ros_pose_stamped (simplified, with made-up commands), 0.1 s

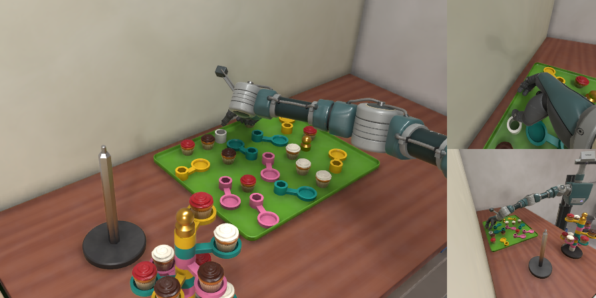R 400 -855 56, 37 -45 -81, -77 -64 0, 41, tips 15 19 124, 24 75 125, 6 75 125, -10 40 66, -21 39 59. Base. Camera 647 356 778, -15 -82 -56, -99 16 4
pose: {position: {x: 0.4000, y: -0.8549, z: 0.0564}, orientation: {x: 0.862, y: -0.406, z: 0.275, w: 0.131}}
gripper: {position: 0.0415}
thumb: {thumb_x: 0.0151, thumb_y: 0.0186, thumb_z: 0.1239}
index: {index_x: 0.0237, index_y: 0.0751, index_z: 0.1252}
middle: {middle_x: 0.0060, middle_y: 0.0752, middle_z: 0.1248}
ring: {ring_x: -0.0099, ring_y: 0.0400, ring_z: 0.0659}
little: {little_x: -0.0207, little_y: 0.0392, little_z: 0.0594}
base: {forward: 0.0000, left: 0.0000, turn_left: 0.000}

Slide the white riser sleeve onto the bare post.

pose: {position: {x: 0.3984, y: -0.8544, z: 0.0340}, orientation: {x: 0.861, y: -0.406, z: 0.276, w: 0.132}}
gripper: {position: 0.0418}
thumb: {thumb_x: 0.0152, thumb_y: 0.0184, thumb_z: 0.1239}
index: {index_x: 0.0237, index_y: 0.0751, index_z: 0.1250}
middle: {middle_x: 0.0060, middle_y: 0.0754, middle_z: 0.1249}
ring: {ring_x: -0.0101, ring_y: 0.0406, ring_z: 0.0662}
little: {little_x: -0.0203, little_y: 0.0392, little_z: 0.0594}
base: {forward: 0.0000, left: -0.0001, turn_left: 0.000}
